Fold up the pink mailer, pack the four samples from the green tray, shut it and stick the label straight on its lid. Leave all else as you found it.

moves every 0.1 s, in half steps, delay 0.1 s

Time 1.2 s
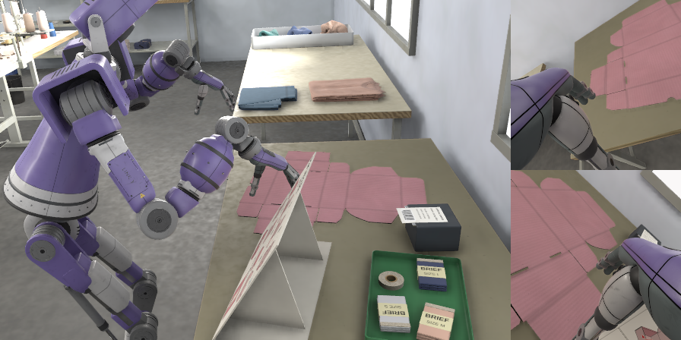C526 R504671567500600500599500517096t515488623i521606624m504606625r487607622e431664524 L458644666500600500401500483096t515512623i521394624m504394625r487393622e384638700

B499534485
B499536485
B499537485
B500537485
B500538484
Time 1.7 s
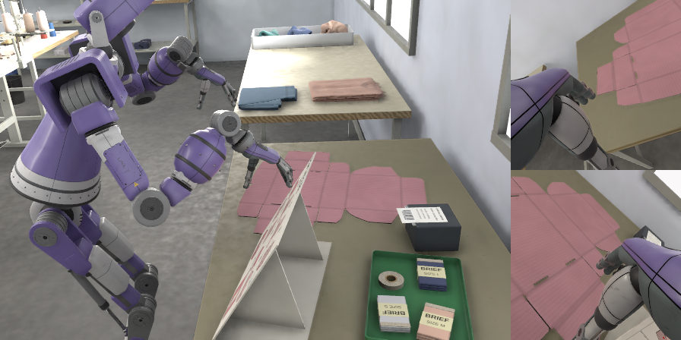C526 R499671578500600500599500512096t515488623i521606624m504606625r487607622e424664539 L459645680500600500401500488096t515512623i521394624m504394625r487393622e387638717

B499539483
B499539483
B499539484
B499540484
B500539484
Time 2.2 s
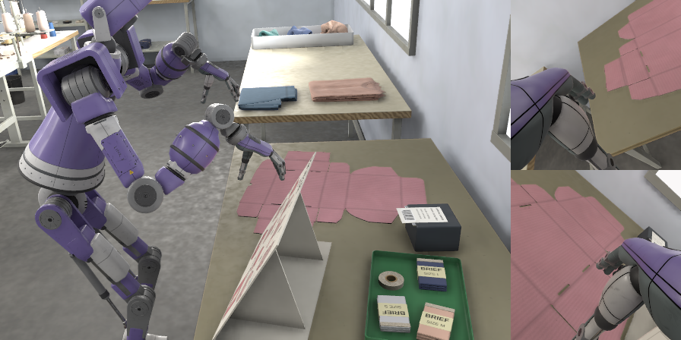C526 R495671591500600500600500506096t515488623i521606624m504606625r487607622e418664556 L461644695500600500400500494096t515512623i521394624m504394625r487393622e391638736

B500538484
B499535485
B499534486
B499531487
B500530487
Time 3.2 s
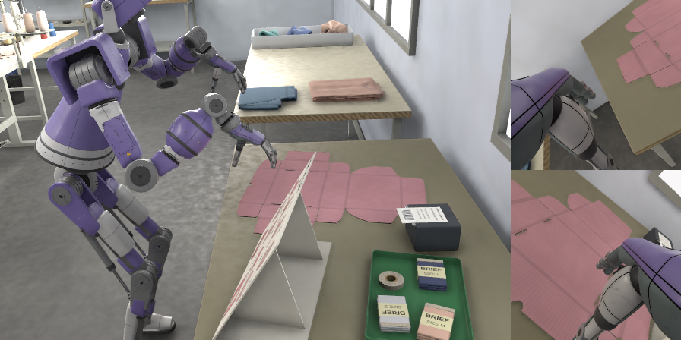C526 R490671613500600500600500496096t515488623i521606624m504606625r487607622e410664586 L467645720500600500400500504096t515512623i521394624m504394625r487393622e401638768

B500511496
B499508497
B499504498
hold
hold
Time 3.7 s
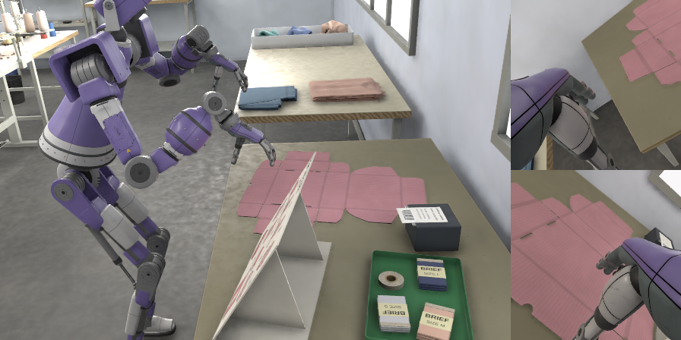C526 R489671616500600500600500494096t515488623i521606624m504606625r487607622e409664590 L468645724500600500400500506096t515512623i521394624m504394625r487393622e403638773

hold
hold
hold
R500506500 L500506500e499496506
R498524500500500502500e499524508 L502522500500500502500e491458539
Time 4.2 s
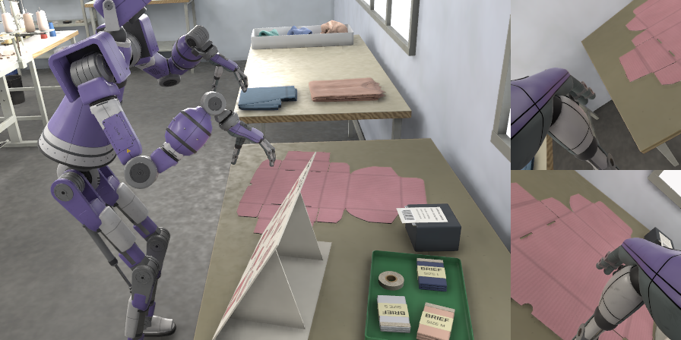C526 R489671616500600500600500494096t515488623i521606624m504606625r487607622e409664590 L468644723500600500400500506096t515512623i521394624m504394625r487393622e403638772

R498542500e500544512 L502550502499500506500e490464545
R498544502e502554512 L498568502499500508500e495508524
R500538500e507554511 L496568499501500508500e501540506
R504522499500500498500e509540511 L498548500501500506500e504536501
R504508499500500498500e507520509
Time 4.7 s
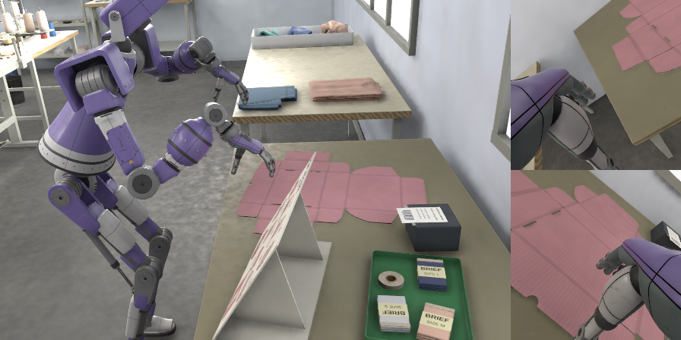C526 R489680616499600500600501494096t515488623i521606624m504606625r487607622e409675593 L467658724494600500400494506096t515512623i521394624m504394625r487393622e401637779

R502496500e503504506 L500504500
hold
L500502500
hold
hold
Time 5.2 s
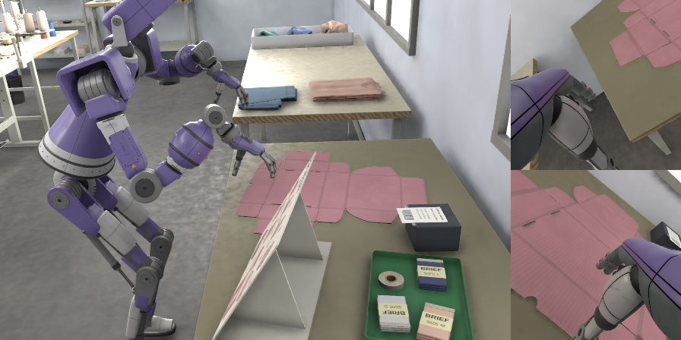C526 R489681616500600500600500494096t515488623i521606624m504606625r487607622e410677594 L467660724493600500400493506096t515512623i521394624m504394625r487393622e402640779

Rt500497499i500504498m500502499
Rt500489495i500513494m500508496r500505498
Rt500482490i500518490m500517490r500511493
Rt501480486i500520485m500518487r500520486
Rt503486488i500515487m500512490r500515489
Rt502492492m500509492
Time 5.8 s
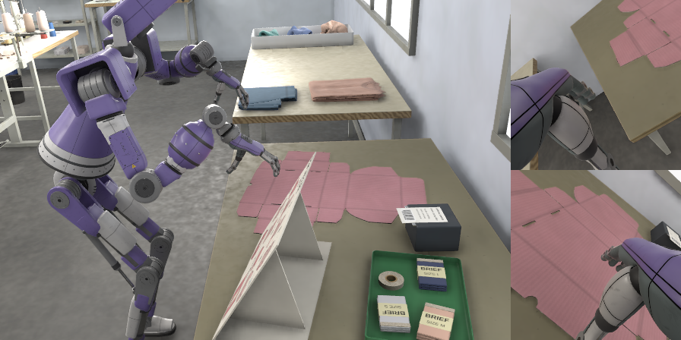C526 R489681616500600500600500494096t516468612i521624614m504623614r487621612e410677594 L467661724493600500400493506096t515512623i521394624m504394625r487393622e402640779

Rt498497496i500504495r500507494
Rt498499499m500504497
hold
Lt500503499i500496498m500498499
Lt500511495i500488494m500492495r500495498
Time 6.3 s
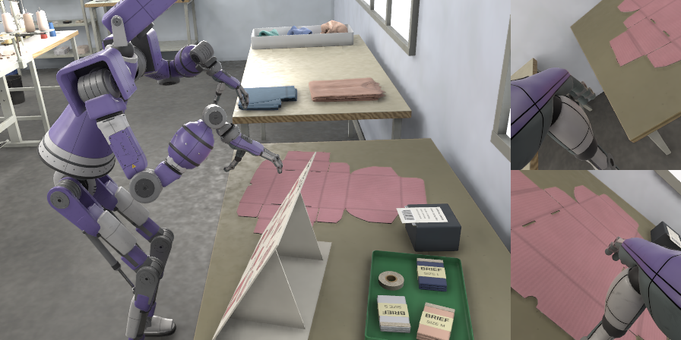C526 R489681616500600500600500494096t515464607i521630607m504630608r487631604e410677594 L467661724493600500400493506096t515512623i521394624m504394625r487393622e402640779

Rt500500499 Lt500518489i500482489m500488492r500489494
Lt504521485i500478484m500481486r500480487
Lt500514488m500486490r500485488
Lt500508492m500490492
Lt497502497m500494495r500493494
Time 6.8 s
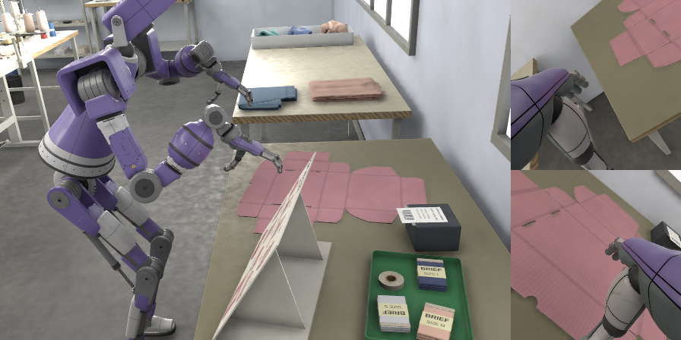C526 R489681616500600500600500494096t515464606i521630607m504631608r487631604e410677594 L467661724493600500400493506096t517535608i521372610m504374612r487375609e402640779

Lt499501499m500496497r500495496
R502500500 Lt499497502i500504503m500503503r500502502
R511504495498498500500 L508500503496498501500t500492508i500510508m500510509r500511508
R521510493496496499500 L515500508492494503500t500488509i500512510m500512510r500512510
R536518491494494501500 L528502516487490504500t500490508i500512509m500512509r500512509
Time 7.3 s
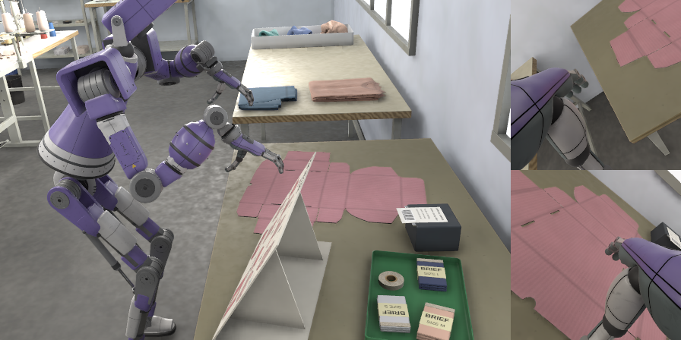C526 R491682616500600499600500495096t515464606i521630607m504631608r487631604e410677594 L468661724492600498400492505096t515532611i521377613m504376614r487377611e402640779

R547524492492490501500 L539502521483486506500t500492505i500513508m500513508r500511508
R560528506494488501500 L549502527477482507500t500495503i500512507m500512507r500511506
R562530522500486500500 L553502529473480508500t500496502i500506503m500506503r500506503
R553524539504486499500 L553502529470480510500t500496502i500504502m500504502r500504502
R544520546506488499500e529488512 L553502529468480510500t500493504
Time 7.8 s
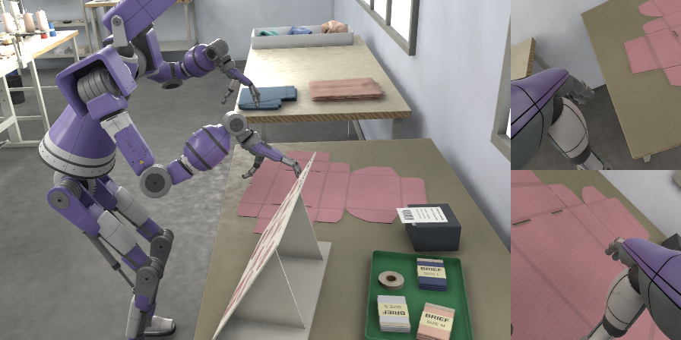C526 R505688617499600496600501505096t515464606i521630607m504631608r487631604e417674595 L480661730487596477401485492096t515520619i521393624m504392625r487392621e404643777

R531512540506492499500e522486501 L549504527469482508500t500497502i500502501
R519508527506494499500e515490496 L547504525469482508500t500489503i500506502m500505501
R508502515e504496497 L543504522469484508500t500497501i500498499m500501500
L541506522469484508500t500498501m500499500
L538508515467486506500
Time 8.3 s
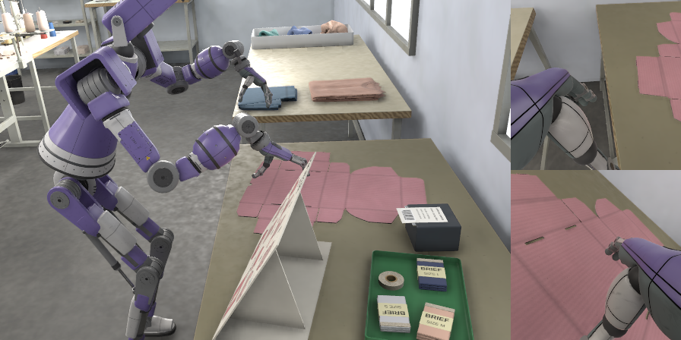C526 R511691625500600500599500511096t515464606i521630607m504631608r487631604e423671596 L492661735485584447405472483096t515511623i521399626m504396626r487393622e410647773

L537510509467486506500
L536512501467488506500
L533514494467490508500
L532516488465492507500
L532516484465492505500
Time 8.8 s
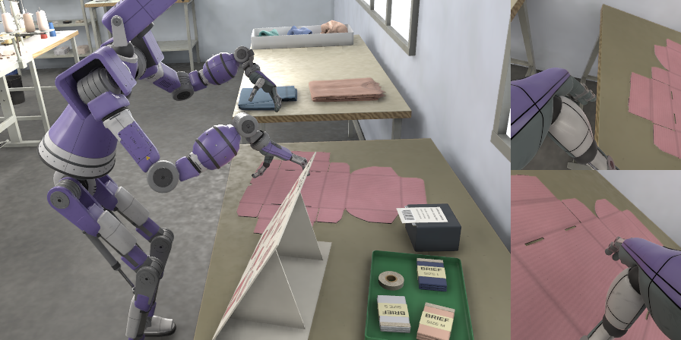C526 R511691625500600500599500511096t515464606i521630607m504631608r487631604e423671596 L502664735487562423410460484096t515512623i521398625m504394626r487393622e415651767

L531516480465492505500
L529516478465494507500
L530516474465494507500
L530518472465494507500
L528518470465496507500
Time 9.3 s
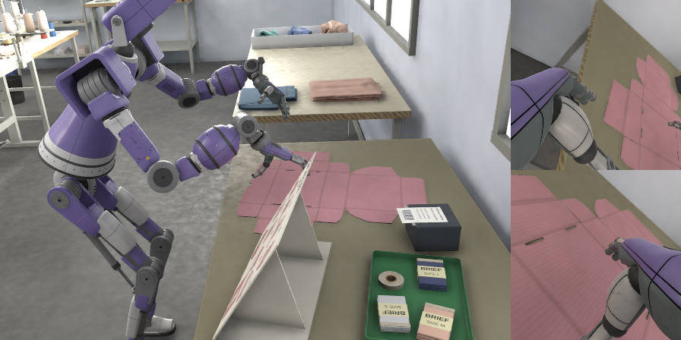C526 R510691625500600500599500511096t515464606i521630607m504631608r487631604e423671596 L510667728489532406413451494096t515512623i521398625m504394626r487393622e422657759

L527516465464496509500
L525516461464496509500
L526516459464496509500
L523516463469496508500
L518512468475498507500
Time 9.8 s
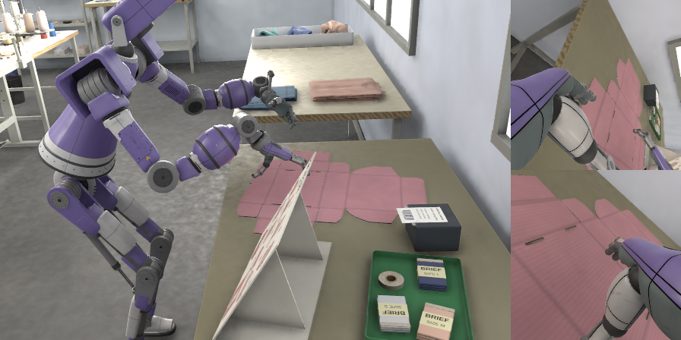C526 R511691625500600500599500511096t515464606i521630607m504631608r487631604e423671596 L517670718490499400418444509096t515512623i521398625m504394626r487393622e429661748

L513510476481498506500
L508506485488498502500
hold
L502500498498500500500
hold
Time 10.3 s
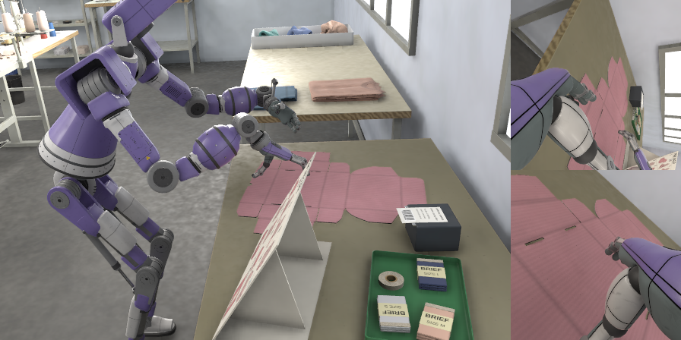C526 R511691625500600500599500511096t515464606i521630607m504631608r487631604e423671596 L520671714492486401419443515096t515512623i521398625m504394626r487393622e432662743

hold
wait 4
R500510498
R501520496
R501530494500498500500
R501536496
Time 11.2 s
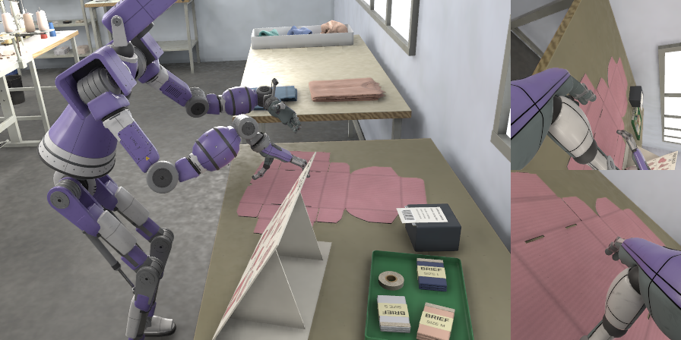C526 R511693625500600500599500511096t515464606i521630607m504631608r487631604e422672596 L520671714492486401419443515096t515512623i521398625m504394626r487393622e432662743

R501540496
R500538498
R500530500
R498524500
R498522500
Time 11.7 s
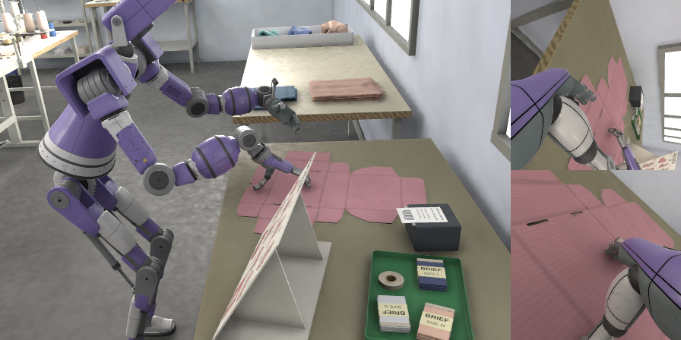C526 R511701624501600500599499512096t515464606i521630607m504631607r487631604e419673596 L520671714492486401419443515096t515512623i521398625m504394626r487393622e432662743

R498522500m501498502
Rt500501502
hold
Rm501497503
Rt500502502m501496503
Rm501496504
Rt500502502m501495504
Rm501495505
Rt500502503
Rm501494505
hold
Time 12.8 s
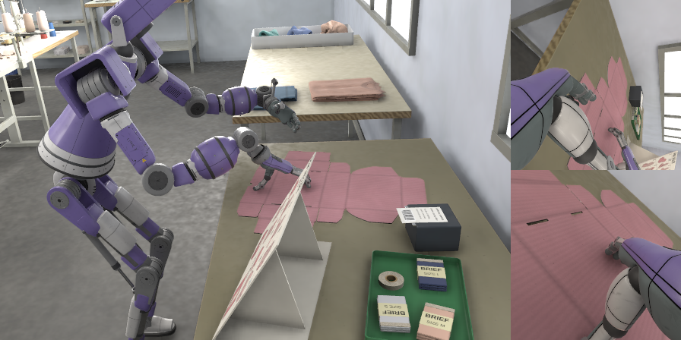C526 R511701624502600500599498512096t515463606i521630607m504632607r487631604e419673596 L520671714492486401419443515096t515512623i521398625m504394626r487393622e432662743

Rm501493505
hold
Rt501503503
Rm501492505
hold
hold
Rm501491505
hold
hold
R496524499t500504503
Rm501490505
hold
Rt500504504
Rm501490505
Rm501489505
Rm501489506
hold
hold
Rm501488506
hold
hold
Rm501487507
hold
Rt499505504
hold
hold
Rm501486507
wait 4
R494524501m501485507
R491524505
R486526514499496504500m502485508
R478528525499494506500m502485508
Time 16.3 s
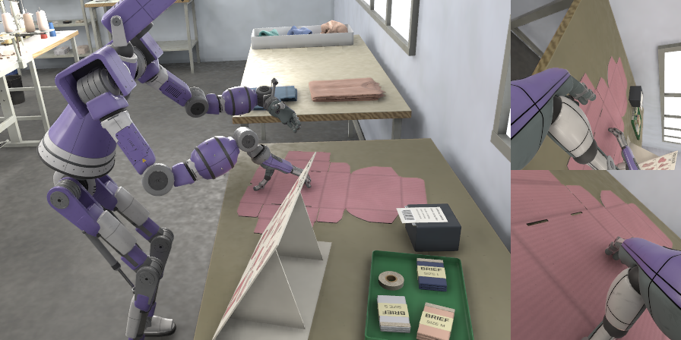C526 R511701625502600500599498512096t514463605i521630607m503631607r487631604e419674596 L520671714492486401419443515096t515512623i521397625m504394626r487393622e432662743

R468528542501492506500t503505504
R461530553501492506500m504486507e483510504
R458530559499490506500t504504504e487506494
R456530559499490508500m505487507
R453530562501488508500t505505505
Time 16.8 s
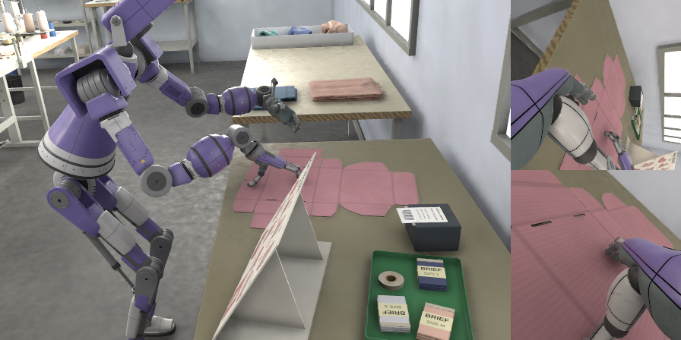C526 R505701635503600500598497517096t512463605i521630607m502629608r487631604e416675596 L520671714492486401419443515096t515512623i521396625m504394626r487393622e432662743

R453530564501488506500e487508508
R453530564499490508500t506504504e494504501
R456530559499490508500m505487506e493506507
R458530555499490506500t506504504e488508515
R463530550501490508500e493504509
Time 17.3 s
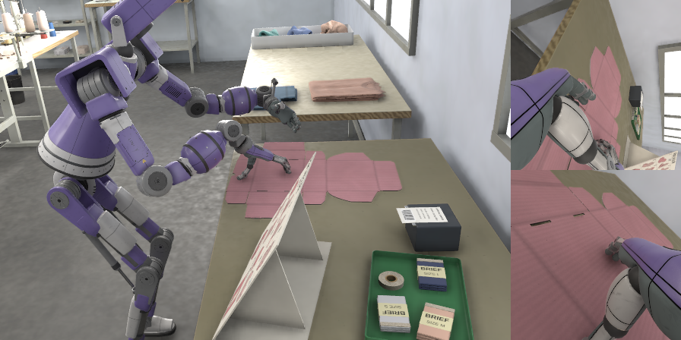C526 R496701650503600500597497525096t514463605i521630607m503630609r487631604e415676598 L520671714492486401419443515096t515512623i521396625m504394626r487393622e432662743

R471530536m504488506e498500500
R479530521499496506500t505505504e501500494
Re499500494
R490530503m503489506
R492530499m503489506
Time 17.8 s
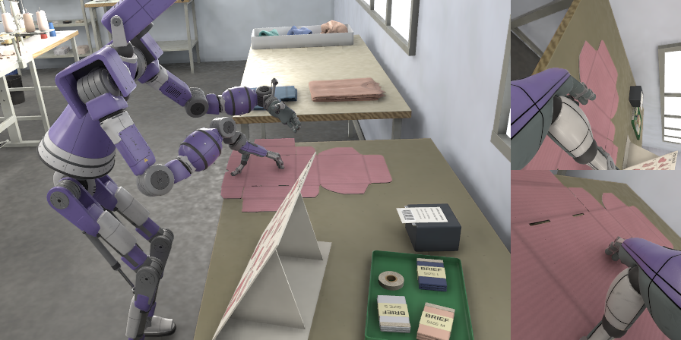C526 R491701657503600500595497530096t516463605i521630607m505629608r487631604e416676599 L520671714492486401419443515096t515512623i521396625m504394626r487393622e432662743

R492530497t503505505
Rt502505505
Rm502490506
hold
Rt500505504
Rm501490506
hold
Rt500505504m501491505
Rt500505504
Rt499506504m501491505
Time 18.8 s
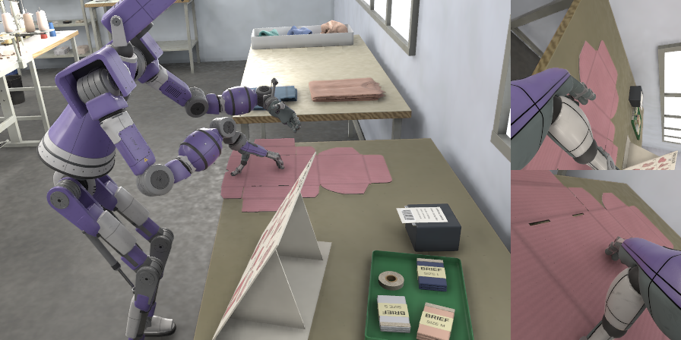C526 R491701657503600501595497530096t516463605i521630607m505630608r487631604e416676598 L520671714492486401419443515096t515512623i521396625m504394626r487393622e432662743

hold
R488530498t499506505m500492506
R480530497
R468530498t500505504
R456530498497498506500
R448530499
R442530498499498504500t502503503
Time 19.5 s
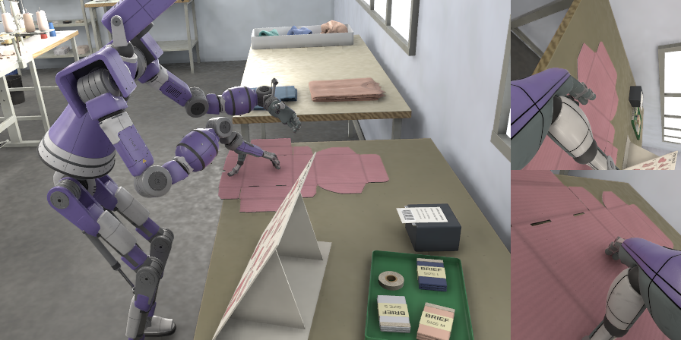C526 R487701658502600500595498530096t513465606i521630607m504632608r487631604e413677598 L520671714492486401419443515096t515512623i521396625m504394626r487393622e432662743

R440530498t503502502m501488505
R439530500499498506500
R439528500t504501502
R442526498497498506500m501487507
R448524499497498508500t503500501m500486508
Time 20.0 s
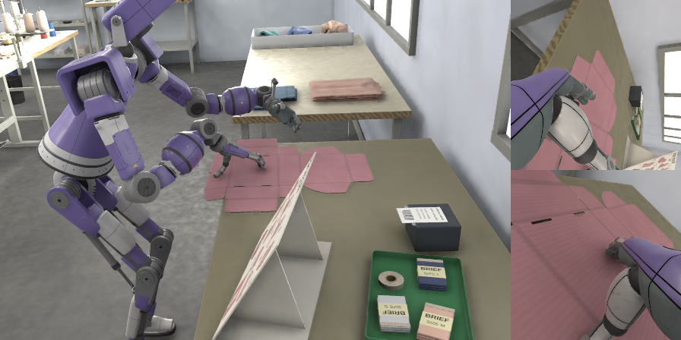C526 R474702658503600501595497531096t514465607i521630606m505633606r487631604e404680595 L520671714492486401419443515096t515512623i521396625m504394626r487393622e432662743

R456522498m500485508
R468522500t501500500i500499501
R478522499m501484508
R488522498m501483508
R494522497m501483509
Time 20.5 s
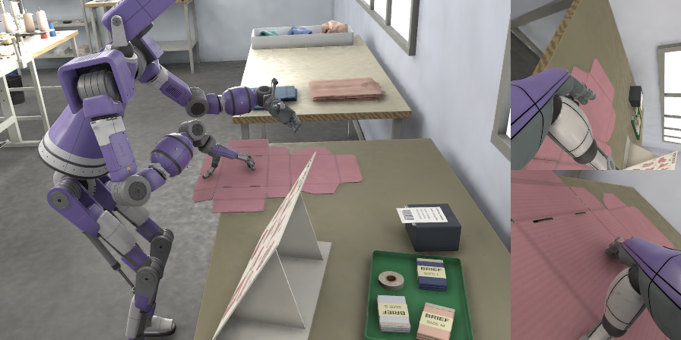C526 R466702658504600501595495532096t516464607i521630606m504633606r487631604e398681593 L520671714492486401419443515096t515512623i521396625m504394626r487393622e432662743

R496522497t500499500m501482509
R496522497i501499501
Rm501482509
Rt499501500
Rt498501500m501482509
hold
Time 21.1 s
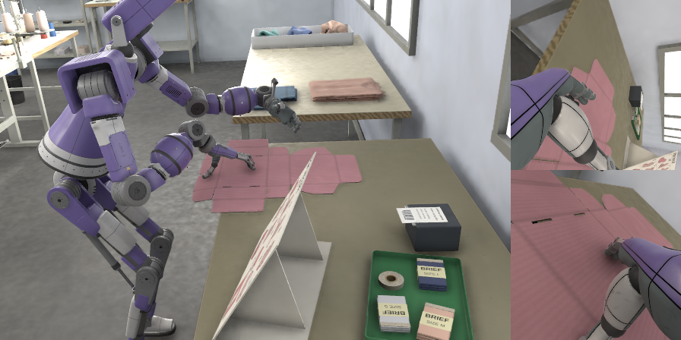C526 R466702658505600501595495532096t516463606i521629608m504631607r487631604e398681593 L520671714492486401419443515096t515512623i521396625m504394626r487393622e432662743

hold
Rm501482509
hold
Rt498501501i500501500
Ri500501499m501481509
hold
Rm501481510
R494524497496498512500
hold
Rt498501501m501481509
hold
Rm501480509
hold
Rm502480509
Rt497501501
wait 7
Rm502479508
hold
hold
Rt497502501
hold
hold
Rt497502501
hold
hold
Rm502480509
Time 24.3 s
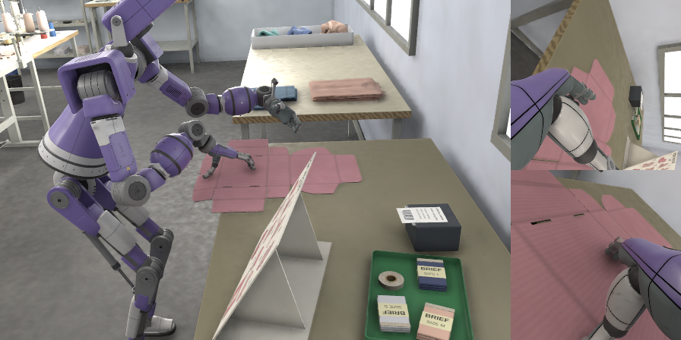C526 R466702658506600502595494532096t514463605i521630607m504630608r487631604e398681593 L520671714492486401419443515096t515512623i521396625m504394626r487393622e432662743

R493524495t498502502
R493522495497498510500 L502504498
R492522497495498507500 L506508499
R492520497496498501500 L508510497
R492516497497498496500 L508512497
R492516497495498489500t499502501 L508514497
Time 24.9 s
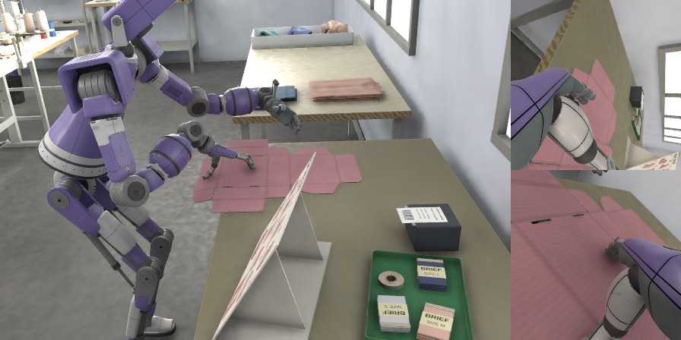C526 R466702658509600501594491532096t514463605i521630607m505627610r487631604e397681592 L521672713492485401419443515096t515512623i521396625m504394626r487393622e433661742

R494516497496500483500m501485505 L510512497
R496516497497500479500m500490503e472498482 L508510497
R497516496497498477500t500502502m500493502 L504508497
R497516496497498477500m499496501 L503506496
R497516496499500478500m499498501 L501504494
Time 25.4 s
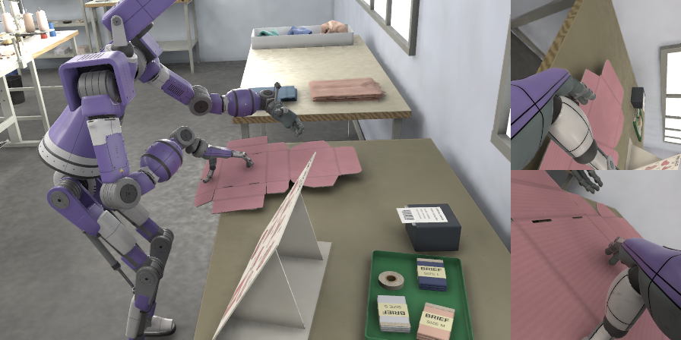C526 R466702658528596499591474533096t514463605i521630607m505621613r487631604e391681590 L523675713492486401419443515096t515512623i521396625m504394626r487393622e436659741

R498516498499500480500t500502502m499500500
R499514496498500482500m499501500 L501502496
R501514496498500488500m499503500
R503514496499500494500t501501501m499504499
R502512498m499504499
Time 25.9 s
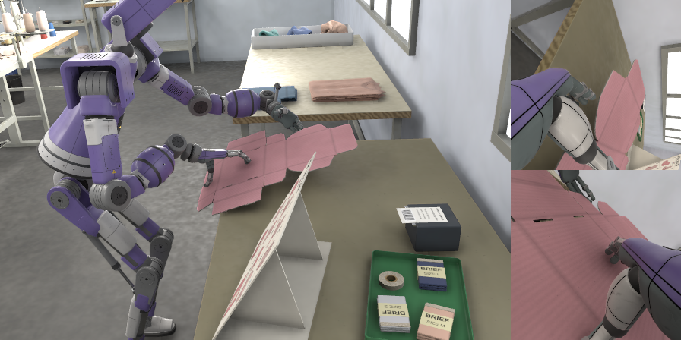C526 R466703658543590498585460533096t514464606i521630607m504624611r487631604e384681588 L522675712492486401419443515096t515512623i521396625m504394626r487393622e436660740

Rm500504499
R502510498500500500500m500503499
Rt502500500m500502499
Rm500501500
hold
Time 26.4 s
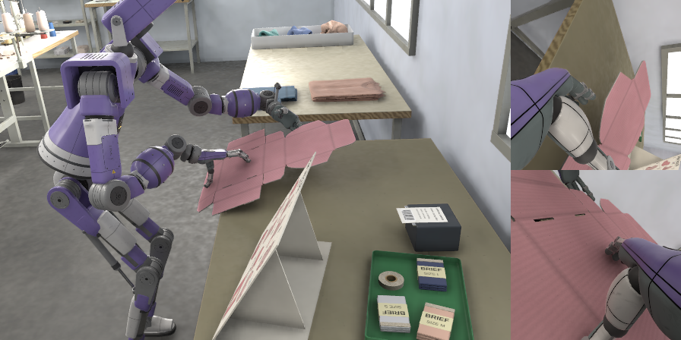C526 R466703658544590498585459533096t514464606i521630607m504630608r487631604e383681588 L523675712492486401419443515096t515512623i521396625m504394626r487393622e436660740

Rm500500501 L501500496
Rt502500501m500500501 L501500490
L501502480
Rm500499501 L500502470
L498502457
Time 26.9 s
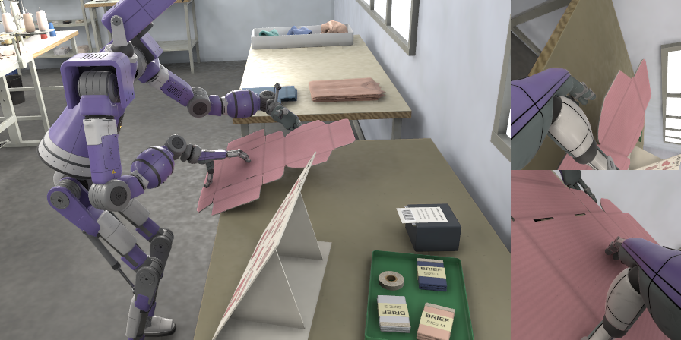C526 R466703658544590498585459533096t515463606i521630607m504632608r487631604e383681588 L523675709492486401419443515096t515512623i521396625m504394626r487393622e435661740

L499502449
Rt501500500 L499500447
Rm500498501 L499500447
R503508496500500502500 L498500453
R502508498501500506500m500497502 L499502460
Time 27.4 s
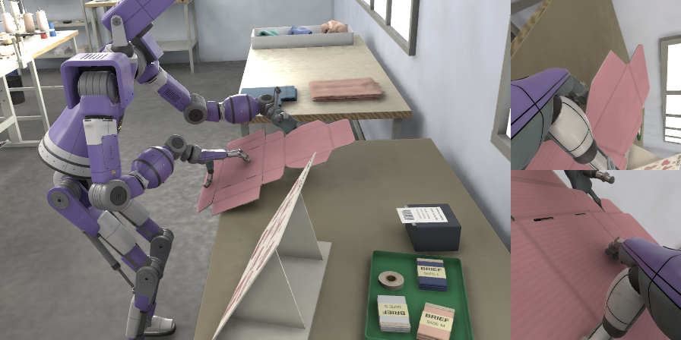C526 R466703658544590498585459533096t515463606i521630607m504632607r487631604e383681588 L522675696492486401419443515096t515512623i521396625m504394626r487393622e432666734

R502506498500502512500 L500502472
R504506499500502516500 L500500482
R504508499499500520500
R503508496501500524500m500496503 L501502496i501498499
R502510498500500526500
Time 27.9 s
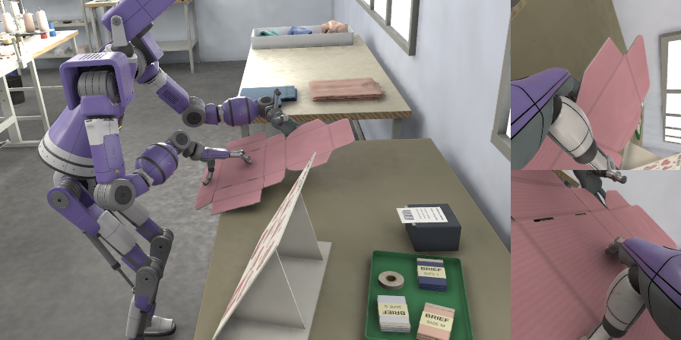C526 R466703658532595499589470533096t516463605i521630607m504632607r487631604e387681589 L522675690492486401419443515096t515512623i521395625m504394626r487393622e431668731

R502510498500502526500 Li501498499
R502512498499502526500t499501500m501495503e533498507 Li501497499
R502516498498500528500t499501501e537498507 Li501496499
R500518498498500528500m501494505
R498520498498500528500i500499501
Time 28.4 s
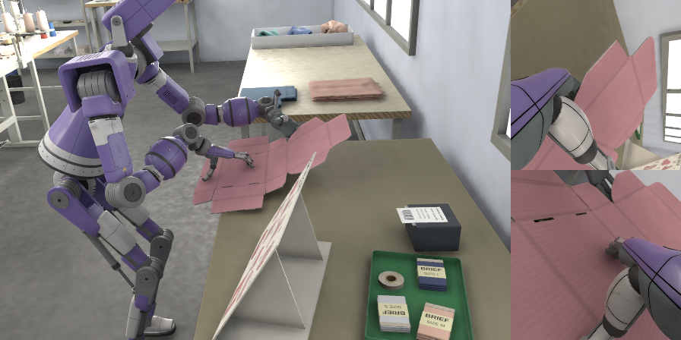C526 R466703658514599500594486532096t515463605i521631606m503633606r487631604e394680590 L521676690492485401419443515096t515512623i521393624m504394626r487393622e431668731

R498520498499500524500m501492506
R498520498497500520500m501492506 L502498500
Ri500498501 Li501502501
Rm501491506 Li501503501
Ri500498501m501491507
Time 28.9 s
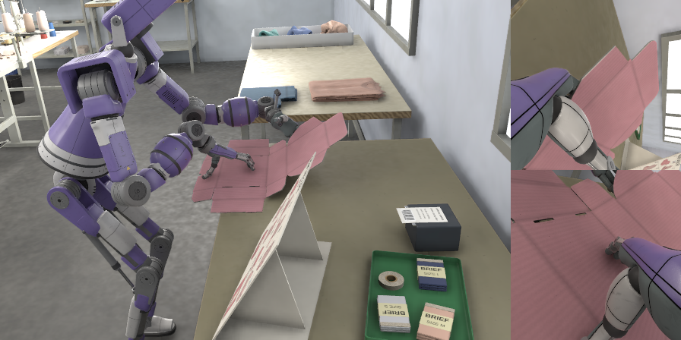C526 R466702658505600501595495532096t515463606i521630606m504633606r487631604e398680592 L521675690492485401419443515096t515512623i521391623m504394626r487393622e431668731

Rm501490507 Li500503501
hold
Ri500499502m502489508 Li500503501
R496516497
R496508497m502488508 Li501504501
R498494498i500498501
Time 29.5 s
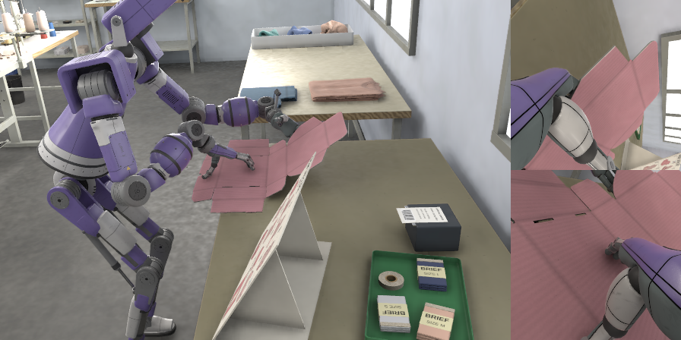C526 R466702658505600501595495532096t515463606i521630607m504633607r487631604e398680592 L522675690492485401419443515096t515512623i521394624m504394626r487393622e431668731

R498480498 Li501503501
R498472498497498508500i500500499m501489505 Li501502501
R498472498497496504500i500501499m500493503
R502478498496492499500m499497501 Li500501500
R504486497493486495500m499501499
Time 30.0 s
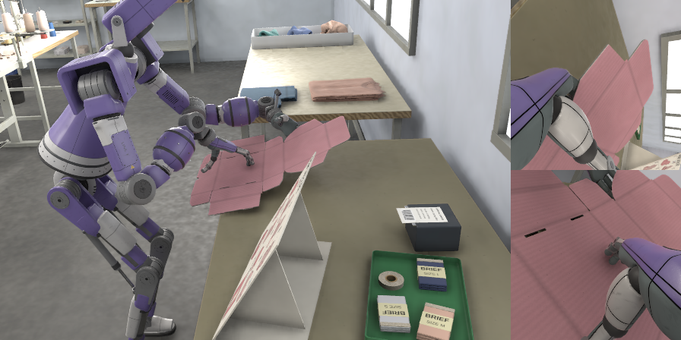C526 R465696658503600499594498534096t515464606i521629608m505621614r487631604e402680594 L522675690492485401419443515096t515512623i522397625m504394626r487393622e431668731

R506492497489480488500m499507496
R509494495486476484500m499508495 Li500501500
R511496493484474482500m499507496 Li499502501
R511498493486474482500m500504498 Li499503501
R511498493486474482500 Li499504501
